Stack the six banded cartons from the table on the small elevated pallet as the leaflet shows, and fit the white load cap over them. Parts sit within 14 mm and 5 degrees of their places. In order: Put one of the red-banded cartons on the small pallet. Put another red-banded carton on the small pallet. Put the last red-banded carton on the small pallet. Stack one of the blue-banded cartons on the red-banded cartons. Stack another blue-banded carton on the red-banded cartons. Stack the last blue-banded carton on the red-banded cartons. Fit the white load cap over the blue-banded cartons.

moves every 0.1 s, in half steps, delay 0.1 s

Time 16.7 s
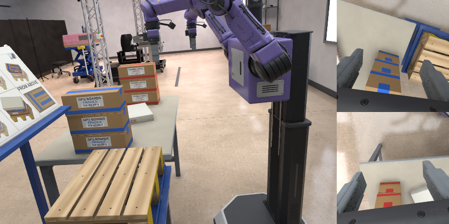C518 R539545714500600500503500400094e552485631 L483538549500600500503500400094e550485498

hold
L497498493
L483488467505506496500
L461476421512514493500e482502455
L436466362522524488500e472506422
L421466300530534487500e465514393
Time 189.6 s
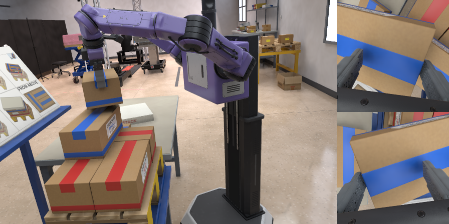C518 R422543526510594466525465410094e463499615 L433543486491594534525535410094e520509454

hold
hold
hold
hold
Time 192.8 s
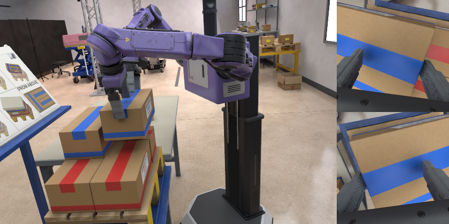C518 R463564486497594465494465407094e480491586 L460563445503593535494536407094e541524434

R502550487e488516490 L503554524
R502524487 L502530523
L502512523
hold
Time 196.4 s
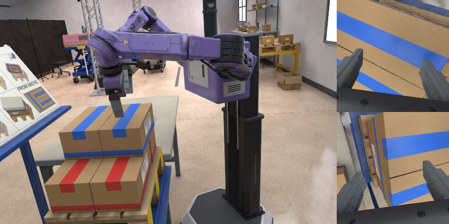C518 R452560506503592461508461408094e470492609 L456561458497592538507538408094e540522434

R441502600502468501500 L496500605502468501500
R441500600502468501500 L494500607502468501500
R442500598502468501500 L495498609502468501500e494484508
R442500598501468498500 L494498611502468501500e487482513
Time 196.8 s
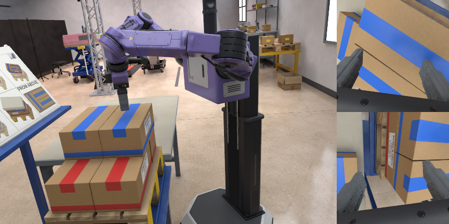C518 R442560522510592462524461411094e465498622 L455561475490592537523539411094e541519435

R442500596501468498500 L494498611502468501500e482480517
R440502595501468498500 L493500613500468500500e478472522
R441500593502468501500 L493500613500468500500
R444500592502468501500 L494500614500470500500
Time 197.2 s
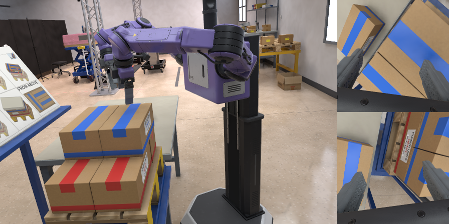C518 R433560537517592464539461417094e462504632 L454561493484592535539539416094e538515439

R444500592502468501500e490534537 L493500615502470501500
R445500591500468500500 L493498615502468501500
R443500590500468500500 L492498617502468501500e459456555
R444500588500468500500 L491498619502468501500e455454564
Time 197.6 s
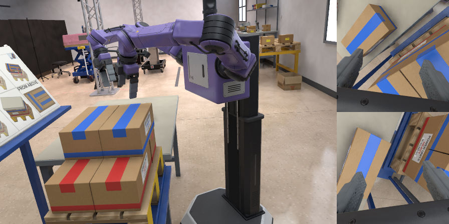C518 R424560552522592468553461425094e461510638 L452561511478592532553539424094e532507446

R444500588503468499500 L490500620502468501500e454452573
R447500585503468499500 L490500620502468501500e455448586
R447500585502468501500 L490500620500468500500e459448595
R448500583500468500500 L489498622500468500500e461452603
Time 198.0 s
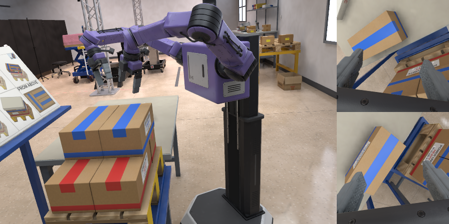C518 R416560565528592472566461435094e460513640 L451561530473592528565539435094e525499459

R449500581500468500500 L487498621500470500500
R456500574502470501500 L488500612502472501500
R461500563502474501500 L488500598502476501500
R471500548502480501500 L492498574501480503500
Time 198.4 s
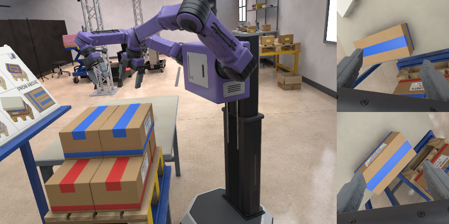C518 R408560578532592477576461448094e458515639 L449561549469592522575538447094e520493476

R479498532 L493498551e488490554
R489498517502494501500 L496498528e491498528
L498500513500496500500
hold
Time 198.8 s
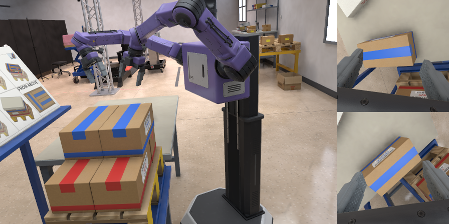C518 R404560584533592480579461453094e458516638 L448560557467592520579539452094e518492483

hold
hold
hold
B497500497
